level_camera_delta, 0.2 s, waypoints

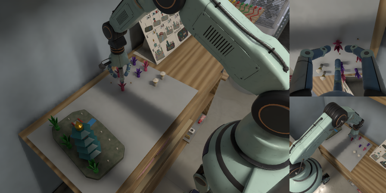R -117 652 701, 0 100 -1, -24 1 97, 42, tips 0 -29 146, 25 15 146, -25 15 147. Base. Camera 1516, 0 75 66, 100 0 0

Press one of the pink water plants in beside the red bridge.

R498505501501500501501t500500500i500500500m500500500 B500500500
